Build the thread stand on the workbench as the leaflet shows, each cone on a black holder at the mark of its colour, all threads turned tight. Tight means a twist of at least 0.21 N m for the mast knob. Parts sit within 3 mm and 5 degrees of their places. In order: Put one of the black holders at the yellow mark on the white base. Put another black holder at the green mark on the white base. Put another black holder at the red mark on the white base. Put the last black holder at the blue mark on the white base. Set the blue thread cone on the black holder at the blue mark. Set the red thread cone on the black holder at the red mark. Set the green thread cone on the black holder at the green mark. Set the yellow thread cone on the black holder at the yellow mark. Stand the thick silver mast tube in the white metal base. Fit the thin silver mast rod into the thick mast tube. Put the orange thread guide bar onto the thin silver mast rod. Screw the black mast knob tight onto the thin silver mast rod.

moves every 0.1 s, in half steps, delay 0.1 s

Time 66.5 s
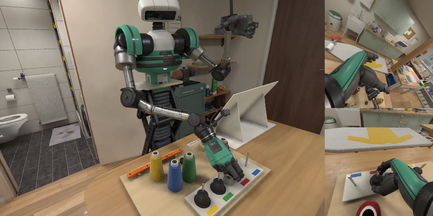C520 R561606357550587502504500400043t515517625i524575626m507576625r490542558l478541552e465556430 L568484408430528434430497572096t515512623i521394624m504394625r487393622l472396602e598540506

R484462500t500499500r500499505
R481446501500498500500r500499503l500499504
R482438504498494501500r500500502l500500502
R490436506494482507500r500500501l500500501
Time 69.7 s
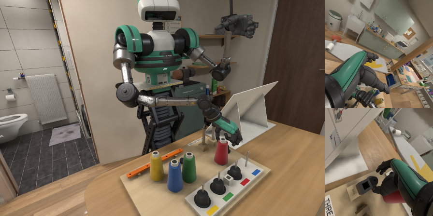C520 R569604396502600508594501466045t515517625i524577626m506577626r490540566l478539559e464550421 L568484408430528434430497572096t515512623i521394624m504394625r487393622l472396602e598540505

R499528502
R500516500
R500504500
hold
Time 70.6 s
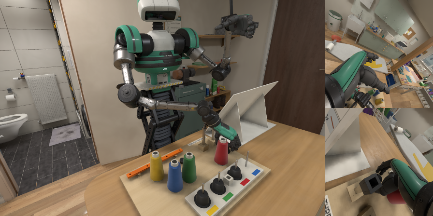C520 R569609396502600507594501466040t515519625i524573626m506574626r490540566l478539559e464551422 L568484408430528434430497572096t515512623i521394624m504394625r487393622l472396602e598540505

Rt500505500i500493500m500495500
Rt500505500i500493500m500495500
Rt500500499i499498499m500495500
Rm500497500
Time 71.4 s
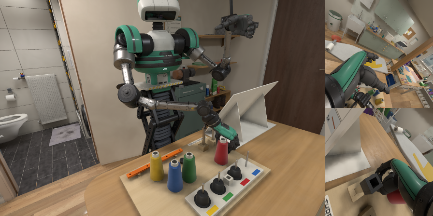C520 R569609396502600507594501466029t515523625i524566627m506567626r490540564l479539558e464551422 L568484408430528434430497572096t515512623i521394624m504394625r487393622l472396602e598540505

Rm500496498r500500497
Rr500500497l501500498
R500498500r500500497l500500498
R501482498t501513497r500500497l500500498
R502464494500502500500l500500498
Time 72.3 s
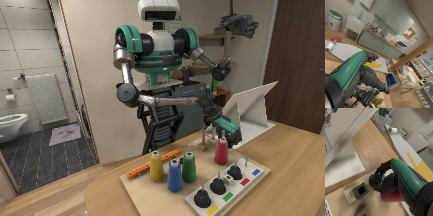C520 R570597393503600507589501455028t515523625i524566626m506566625r490541557l479540552e464549420 L568484408430528434430497572096t515512623i521394624m504394625r487393622l472396602e598540505

R511442468499536502500t501515497
R512444464500536500500i499490498r500502499l500501499e523484492
R515456459500536500500
R515470450498536501500
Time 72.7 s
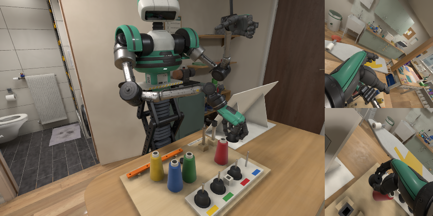C520 R572587386504600506576501435028t515523625i525566626m506566625r490542556l478542551e468548420 L568484408430528434430497572096t515512623i521394624m504394625r487393622l472396602e598540506

R517486443498536501500
R519494437498536499500
R519498437500536500500
R518502441500534500500
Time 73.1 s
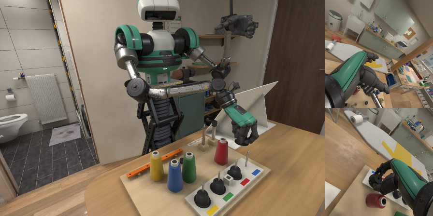C520 R576584372506600504554501416028t514523625i525565626m506566625r490543556l478542551e479543419 L568484408431528434430497572096t515512623i521394624m504394625r487393622l472396602e598540506

R513510458498524499500
R506518477t503516497
R502514492
hold
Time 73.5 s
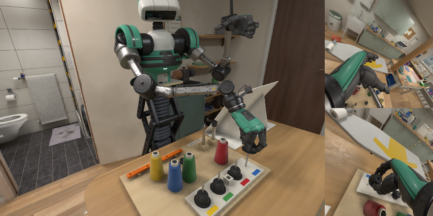C520 R577587366506600503544500410028t515523625i525566626m506566625r490543556l478542551e484540420 L569484408430528434430497572096t515512623i521394624m504394625r487393622l472396602e598540506

hold
R498500499500502500500
hold
hold
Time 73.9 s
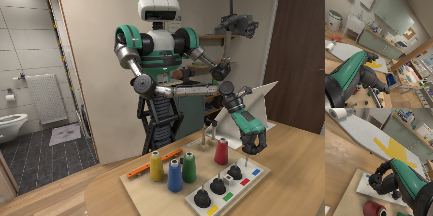C520 R577587366506600503544500410028t516523625i525566627m506566625r490543556l478542551e484540420 L568484408430528434430497572096t515512623i521394624m504394625r487393622l472396602e598540506

R499500502
R497502503503500495500
R495504503509500488500
R495506503
R498506501
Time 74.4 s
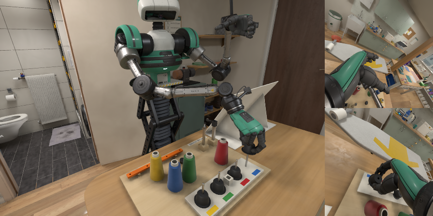C520 R577588366511599507544501410028t516523625i525566627m506566625r490543556l478542551e482542420 L568484408430528434430497572096t515512623i521394624m504394625r487393622l472396602e598540506

R500506500
R502506501
R501506502
R499506502
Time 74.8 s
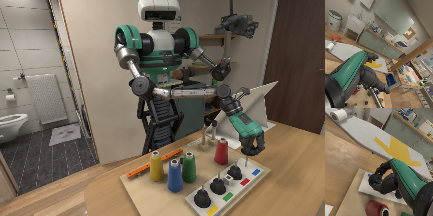C520 R577589367512599507544501410028t516523625i525566627m506566625r490543556l478542551e482542420 L568484408430528434430497572096t515512623i521394624m504394625r487393622l472396602e598540506

R498508499t501515496i498490497m500496499
R498506499
R500504500
hold
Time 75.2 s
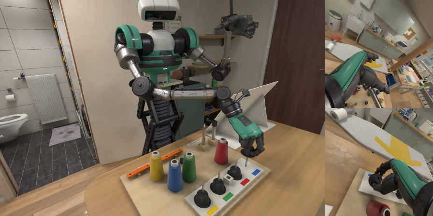C520 R577590367512599507544501410028t515523625i525566626m506567625r490543556l478542551e482543421 L568484408430528434430497572096t515512623i521394624m504394625r487393622l472396602e598540506

hold
hold
R500514500
R500530500
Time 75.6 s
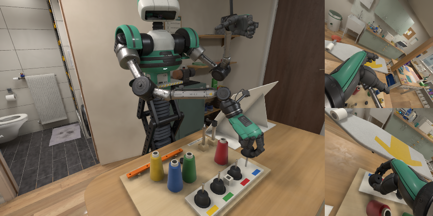C520 R577591366512599507544501410028t515523624i525566626m506567625r490543556l478542551e482542421 L568484408430528434430497572096t515512623i521394624m504394625r487393622l472396602e598540506

R499542502
R499544502
R500544500
R500540500
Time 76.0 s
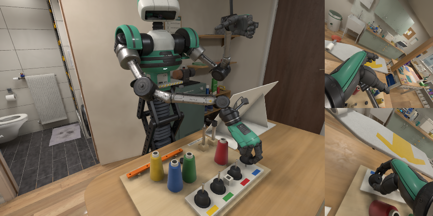C520 R577601367511599507544501410028t515523624i525566626m506567625r490543556l478542551e484544423 L568484408430528434430497572096t515512623i521394624m504394625r487393622l472396602e598540506

R500530500
R500518500
R500508500
hold
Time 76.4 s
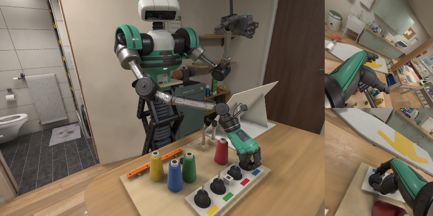C520 R577606366511599507544501410028t515523624i525566626m506567625r490543556l478542551e485544424 L568484408430528434430497572096t515512623i521394624m504394625r487393622l472396602e598540506

hold
Rt501511498i498492498m500496499
Rt500504499i499497499m500499499
R500498500t500499500i500501500m500501500
Rt500499500i500501500m500502500
Rt500499500i500502500m500502500
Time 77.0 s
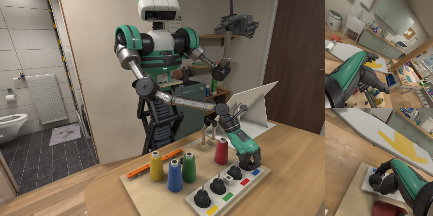C520 R577606366512599507544501410030t515522624i525567626m506567625r490543556l478542551e485544424 L568484408430528434430497572096t515512623i521394624m504394625r487393622l472396602e598540506

Rt500498500i500502500m500503500
Rt500495500i500506499m500505500r500499501l500499501
Ri500509499m500506500r500497503
Rt500498500i499506499r500498506l501498505
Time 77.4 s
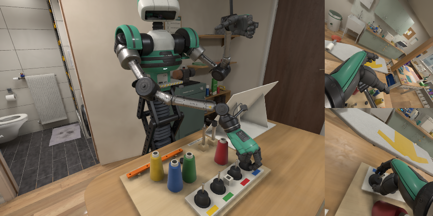C520 R577606366512599507544501410036t515519625i525570626m506571625r490543556l478541551e485544424 L568484408430528434430497572096t515512623i521394624m504394625r487393622l472396602e598540506

Rt500501500r500499504
R498492499t500498500i499503500m500504500r500500503
R496474499t500494500i500506500m500507500r500500502l500500502e487498488
R492456498
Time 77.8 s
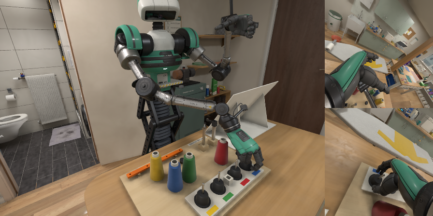C520 R577604366512599507544501410046t515516625i524578625m506577625r490540562l479539556e484544423 L568484408430528434430497572096t515512623i521394624m504394625r487393622l472396602e598540506

R489440495501502498500r500500502l500500502
R479430494502504494500r500500502
R461422492503510488500r500500502l500500502
R443426489505516483500r500500502
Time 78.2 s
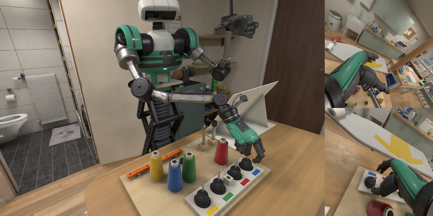C520 R574591365515599506541500409056t515511625i524582625m506582625r490540564l479539558e476545420 L569484408430528434430497572096t515512623i521394624m504394625r487393622l472396602e598540506

R427442485505518481500
R413464483505518481500e407520498
R400486479505518481500e397520506
R392498477506518479500e391518514
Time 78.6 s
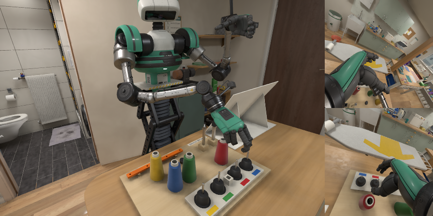C520 R558580363530595506529497404056t515511625i524582625m506582625r490540566l478539559e457550420 L568484408430528434431497572096t515512623i521394624m504394625r487393622l472396602e598540506

R388502478506518479500e389512522
R386502478506520479500
R388502478506520479500
R389500481504518478500
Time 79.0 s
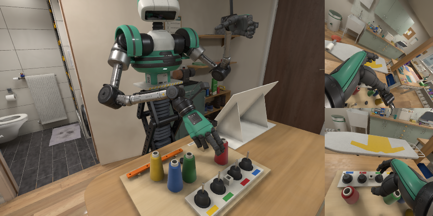C520 R535580359545589503515496401056t515511625i524582625m506582625r490540566l478539559e434551426 L568484408430528434431497572096t515512623i521394624m504394625r487393622l472396602e598540506

R390498479504518478500
R390496479506520479500
R390494479505520481500e414468537
R397494481503518480500
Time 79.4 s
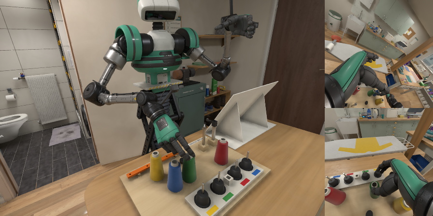C520 R515579355558582499502497400056t515511625i524582625m506582625r490540566l478539559e419548433 L568484408430528434431497572096t515512623i521394624m504394625r487393622l472396602e598540506

R412498483503516482500
R438506485504514485500
R473522491
R502528494
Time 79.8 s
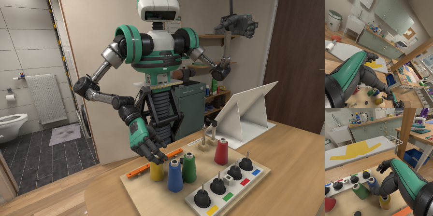C520 R496579351568573493490500401056t515511625i524582625m506582625r490540566l478539559e407544441 L568484408430528434430497572096t515512623i521394624m504394625r487393622l472396602e598540506

R509518496
hold
hold
hold
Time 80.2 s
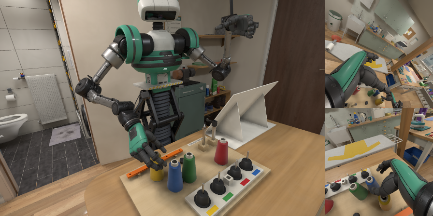C520 R498582351568573493489500401056t515511625i524582625m506582625r490540566l478539559e408545441 L569484408430528434430497572096t515512623i521394624m504394625r487393622l472396602e598540506

R511512499
R523526498498498499500
R530536496
R528536495
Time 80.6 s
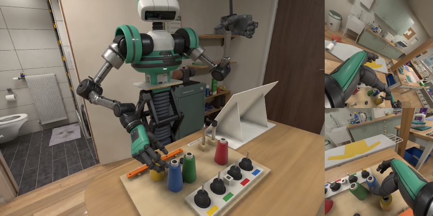C520 R500585351568573493490499400056t515511625i524582625m506582625r490540566l478539559e410547441 L568484408431528434430497572096t515512623i521394624m504394625r487393622l472396602e598540506

R526534497
R521528499
R513516499
hold
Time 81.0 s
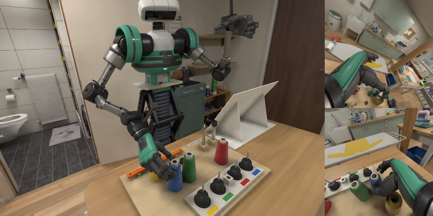C520 R506593350568573493491499400056t515511625i524582625m506582625r490540566l478539559e417552441 L568484408431528434430497572096t515512623i521394624m504394625r487393622l472396602e598540506

hold
hold
Rt500505500i500495500m500495500
R502500501
R502502501t500505500i500495500m500495500
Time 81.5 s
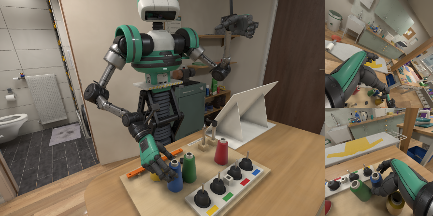C520 R506593350568573493490499400051t515513625i524579625m506580625r490540566l478539559e417552441 L568484408430528434430497572096t515512623i521394624m504394625r487393622l472396602e598540506

Rt500504500i500495500m500495500
Rt500504500i500495500m500495500
Rt500504500i500495500m500495500
Rt500505500i500495500m500495500
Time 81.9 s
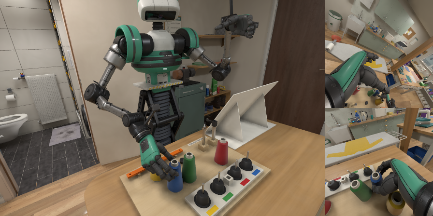C520 R506593350568573493490499400040t515518625i524573625m506573625r490540566l478539559e418552441 L568484408430528434430497572096t515512623i521394624m504394625r487393622l472396602e598540506

Rt500500499i500495500m500495500
Rt500502500i500499500m500499500
Rt501510498i499498499m500497498r500500499
Rt502517497i499496499m500495498r500500497l501500497
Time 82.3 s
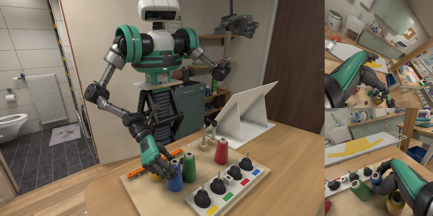C520 R506593350568573493490499400038t515517624i524570626m506571626r490540566l478539559e418552441 L568484408430528434430497572096t515512623i521394624m504394625r487393622l472396602e598540506

Rt502520496i499493499m500492498
Rt501518496i499492498r500500497
Ri499490498m500490497r500500497l501500498
R500496500l500500498
